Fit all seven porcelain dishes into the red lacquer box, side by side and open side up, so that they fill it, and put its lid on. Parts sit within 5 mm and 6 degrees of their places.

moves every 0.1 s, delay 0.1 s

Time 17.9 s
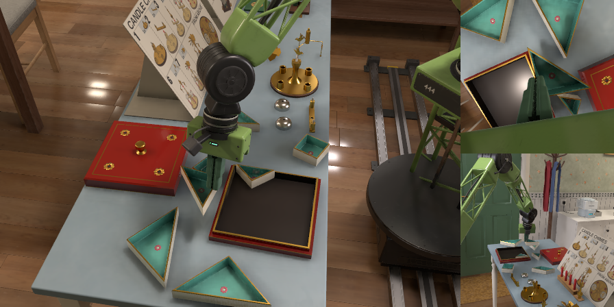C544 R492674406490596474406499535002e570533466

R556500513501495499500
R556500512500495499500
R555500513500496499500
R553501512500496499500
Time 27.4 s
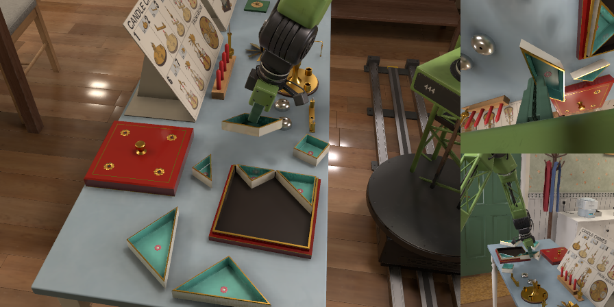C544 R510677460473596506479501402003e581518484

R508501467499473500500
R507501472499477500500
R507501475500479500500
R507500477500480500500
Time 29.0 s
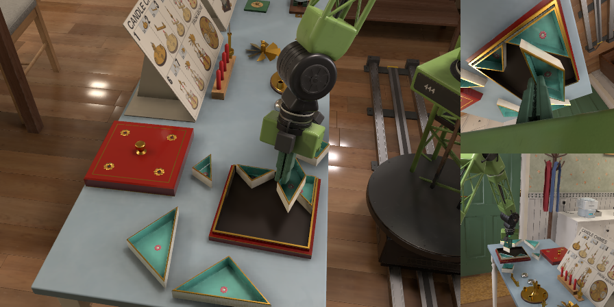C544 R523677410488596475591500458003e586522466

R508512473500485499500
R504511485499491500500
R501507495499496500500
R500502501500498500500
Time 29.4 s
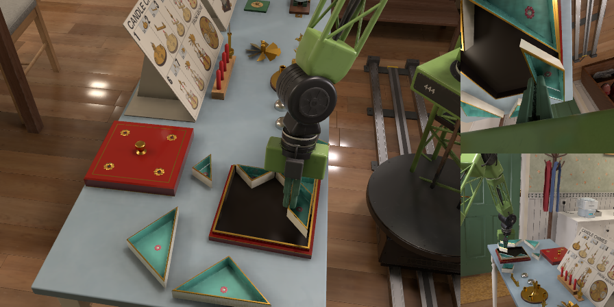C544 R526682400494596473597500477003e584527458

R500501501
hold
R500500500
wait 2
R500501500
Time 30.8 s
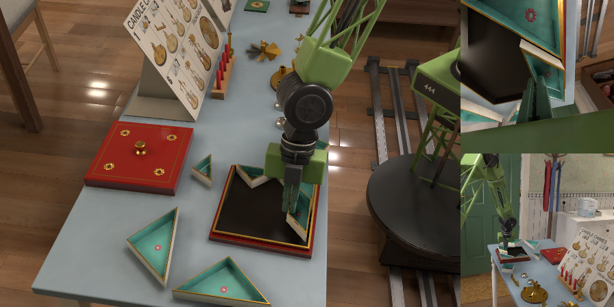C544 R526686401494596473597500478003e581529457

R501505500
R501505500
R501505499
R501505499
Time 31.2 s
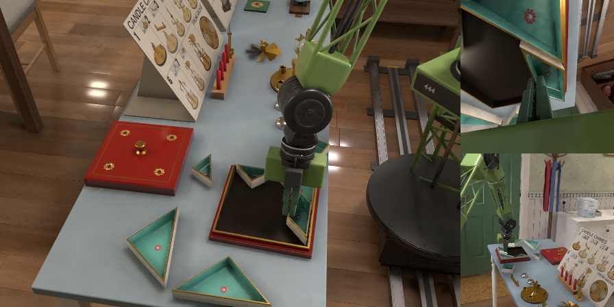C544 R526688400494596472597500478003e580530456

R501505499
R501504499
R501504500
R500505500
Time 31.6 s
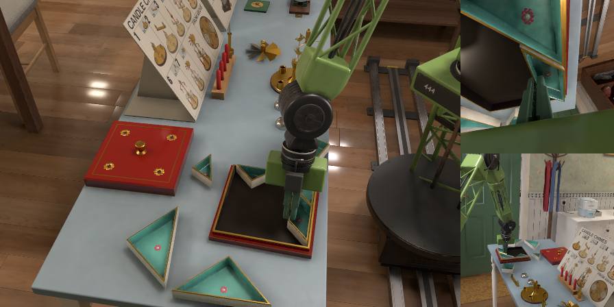C544 R527691400494596473597500478003e579532455

hold
R500500500
hold
hold
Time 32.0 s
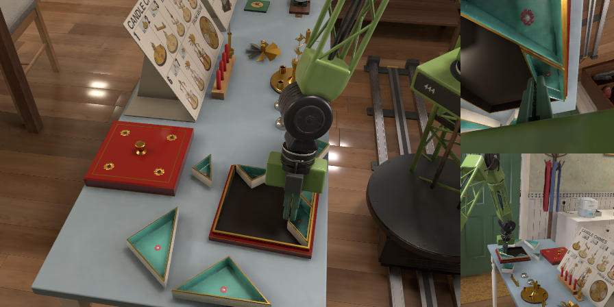C544 R527691400494596473597500478003e579532454

hold
hold
hold
R500500500500500500510
R500500500500500500508
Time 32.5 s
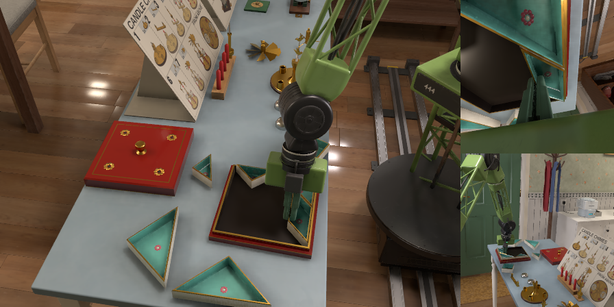C544 R527691400494596473597500478003e579532454

hold
hold
R500498499
R500489500
R500478501500499500500
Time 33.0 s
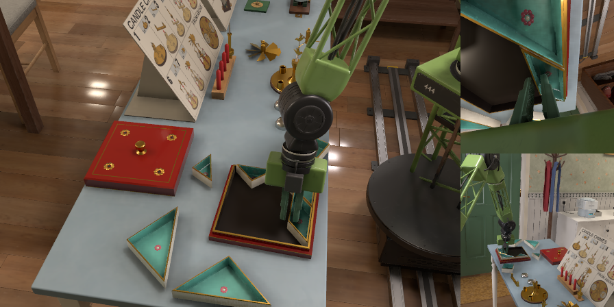C544 R527691400494596473597500478014e579532455

R501464507501497502500
R503457514503493503500
R508469529508485505500
R510491541514477507500
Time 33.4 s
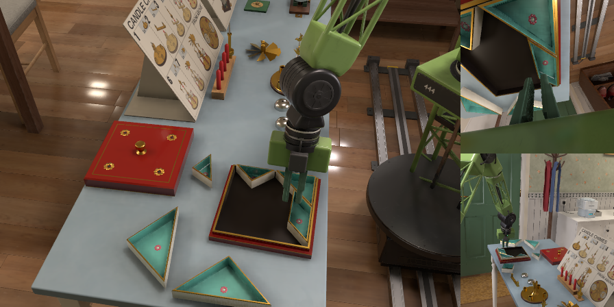C544 R528676403493596474599503483014e587523461

R512501545516473508500
R511501542516472508500
R510501539516472507500
R509502538516472506500
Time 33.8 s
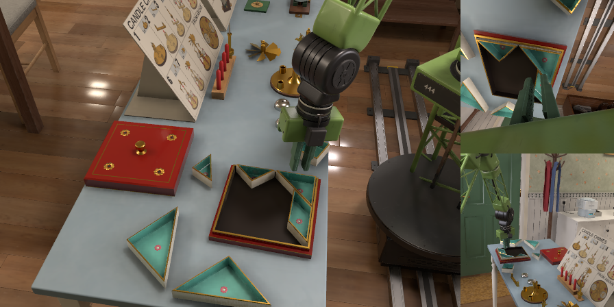C544 R532674422488599492596514523014e593517467

R510502538515473505500
R510503538515473504500
R509511536515475502500
R508520533513478500500
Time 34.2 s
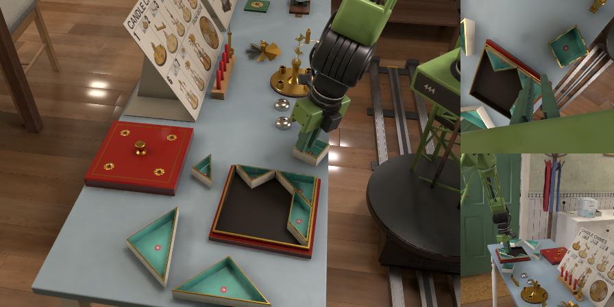C544 R536675438480598507577511563014e597514470

R506520522510485499500
R503513509506493499500
R501506502502497500500
R500502501501499500500
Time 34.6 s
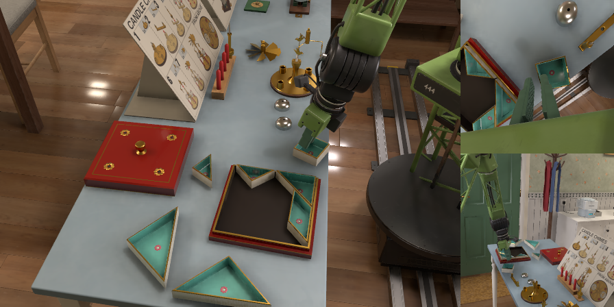C544 R539682448478596516560501580014e593517468

hold
hold
hold
R500505500
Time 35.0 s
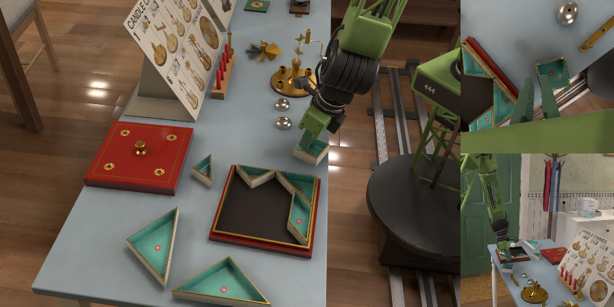C544 R539682448478596517559500581014e593517467

R500510500
R500514500
R501517500
R500518499
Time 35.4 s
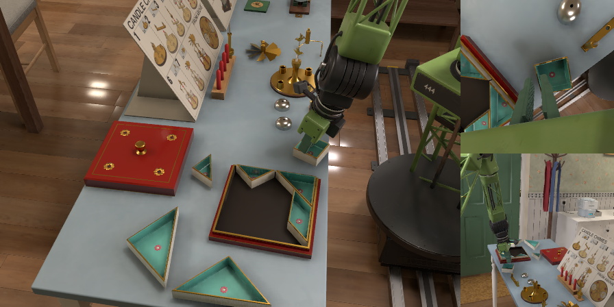C544 R539686448478596517559500580014e590519465

R500516500
R500510500
R500505500
hold
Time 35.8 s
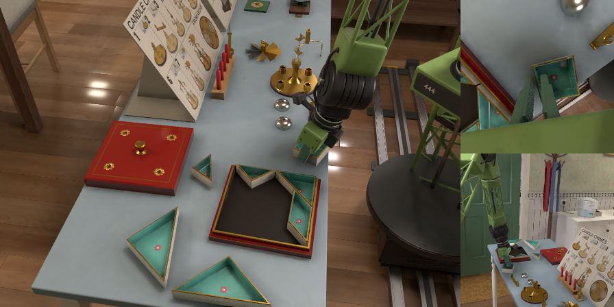C544 R539693448478596517559500580014e586524462

hold
hold
R500500500500500500486
hold
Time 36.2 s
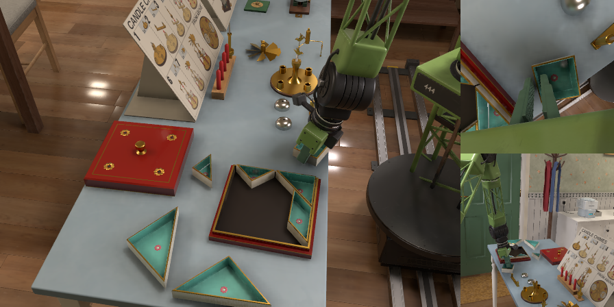C544 R539693448478596517559500580014e585524462

hold
hold
hold
hold
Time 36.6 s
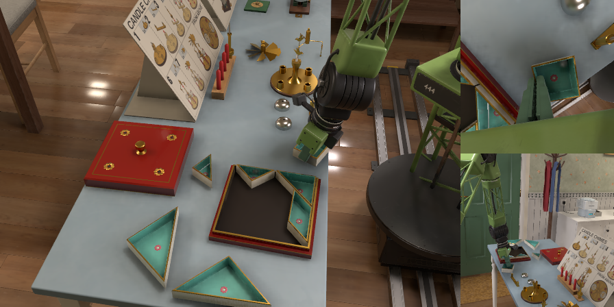C544 R539693448478596517559500580003e585524462

R500497500
R500492500
R498481497
R494467493500502500500
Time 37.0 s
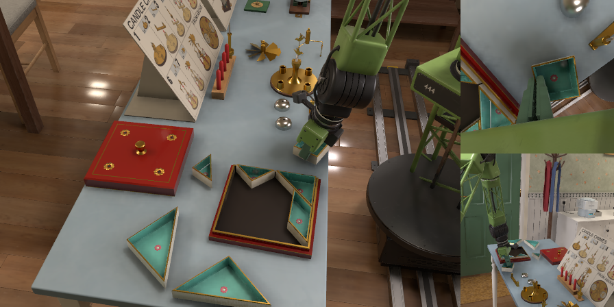C544 R539691448478596517559500580003e586523463

R487465485500507500500
R476474472500510500500
R467487463500512499500
R465495461500514500500
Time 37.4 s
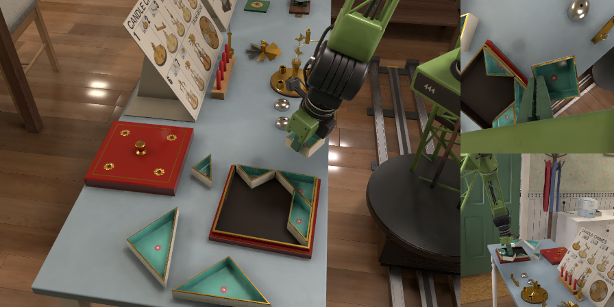C544 R531678439480596519568500573003e592518465

R465500462500514501500
R467502463500513501500
R472506468500510500500
R480512477500506500500
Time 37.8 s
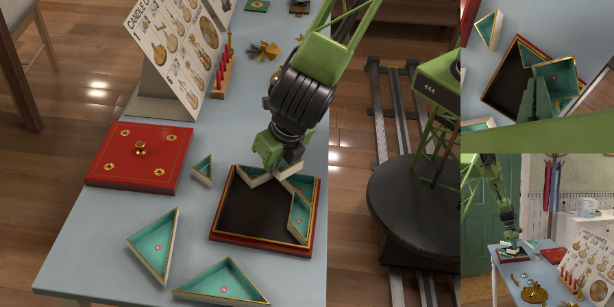C544 R516678422484596523582500558003e585527456

R488513487499504501500
R495509495
hold
R500501500
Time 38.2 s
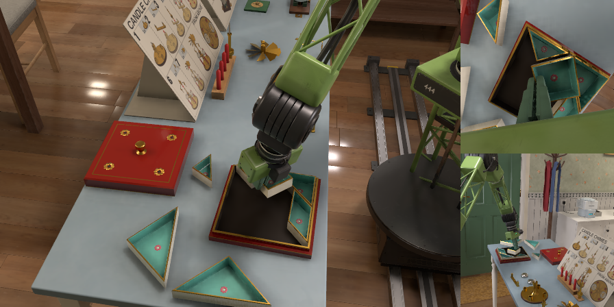C544 R511682417485596523585500553003e580534450

hold
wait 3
R500501501501500499500
R501503501
R501505500500500499500
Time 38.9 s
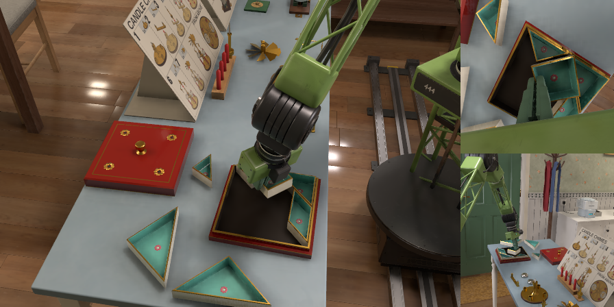C544 R511683417486596524585499553003e579534450

R500505500
R500506500
R501505501
R501505501
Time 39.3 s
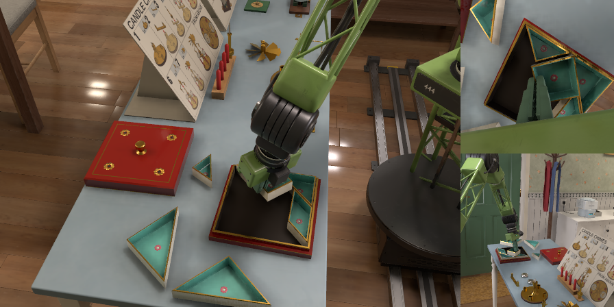C544 R512685417486596523585499553003e578536450

R500505501
R500505500
R501505501
R501505501
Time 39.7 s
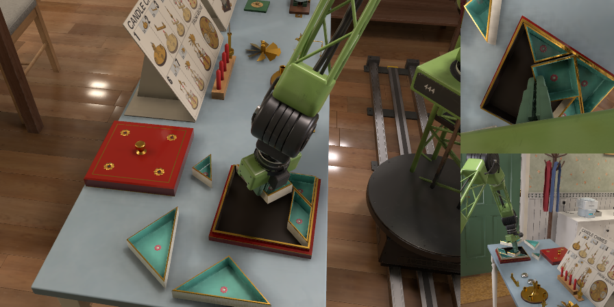C544 R512688418486596523585499553003e577537449

R501505501
R501504502
R501504502
R500504501
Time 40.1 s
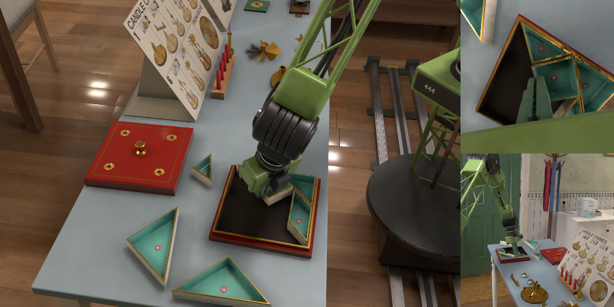C544 R512690418486596523584499553003e576538448

R500505500
R500505500
hold
R500500500
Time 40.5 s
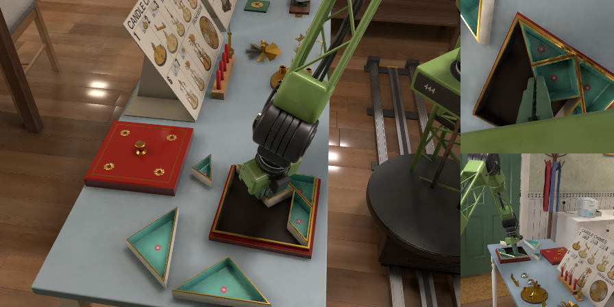C544 R512691418486596524585499553002e576539448

hold
hold
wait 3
R500500500500500500510
R501500500500500500508
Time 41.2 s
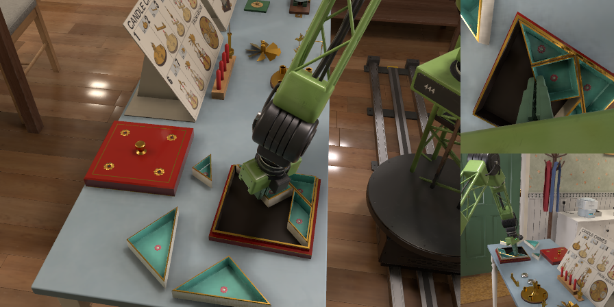C544 R512691418486596523585499553003e576539448

hold
R500500500
R500497500
R500488500
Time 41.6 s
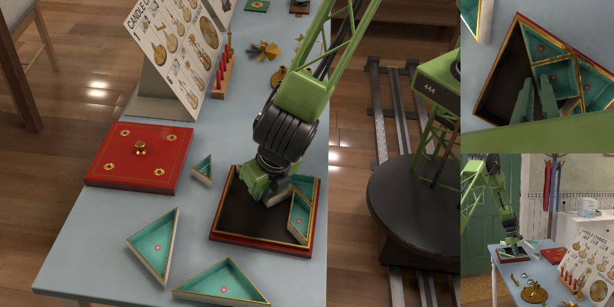C544 R512691418486596523585499553014e576539448

R498476501
R492463504499500501500
R482460508499497501500
R465476516499493501500
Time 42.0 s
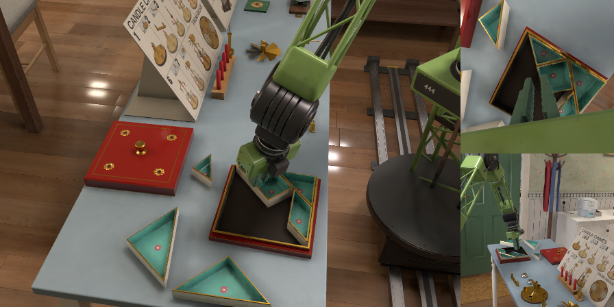C544 R510679420485596522584500554014e579533452

R450495522499490501500
R444503525500488501500
R448505523500487501500
R459513518501489501500
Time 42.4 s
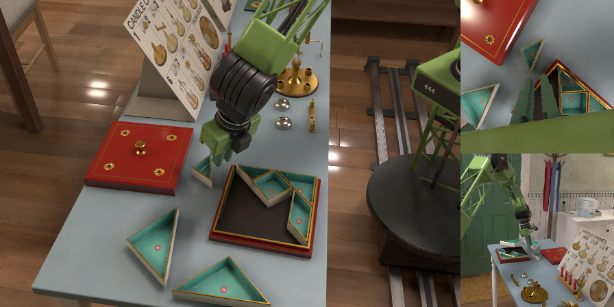C544 R489675429481596519574501567014e572534461

R472519513501493500500
R486515505501496500500
R495509502501498500500
hold
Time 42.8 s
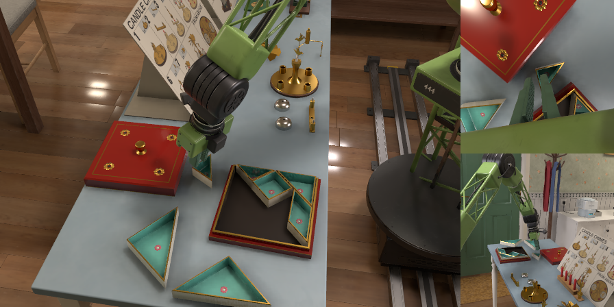C544 R478682434480596518568500574014e563540464

R500501500
hold
hold
hold
R500504500
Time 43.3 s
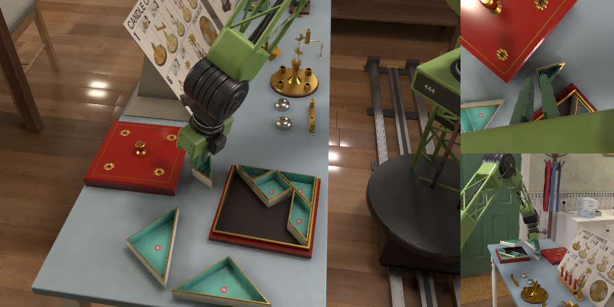C544 R478682434480596519567500574014e563541463

R500509500
R500514500
R500517500
R500518500
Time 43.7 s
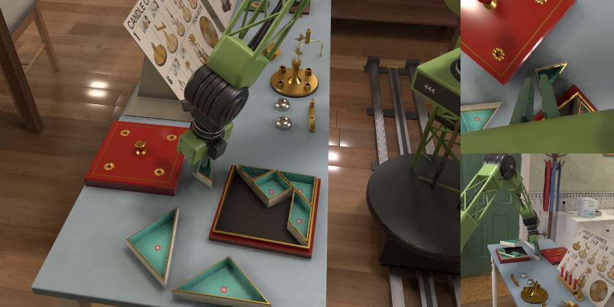C544 R478687434480596519567500574014e561543462

R500516500
R500510500
R500506500
hold
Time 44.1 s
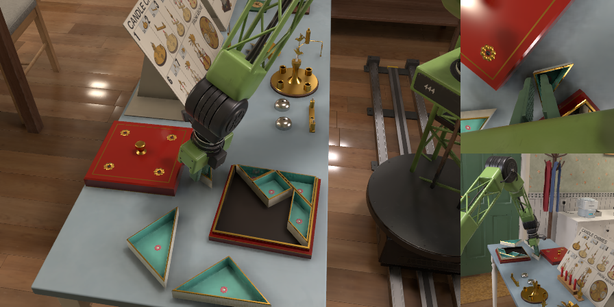C544 R478693434480596519567500574014e559546461

hold
hold
R500500500500500500486
hold
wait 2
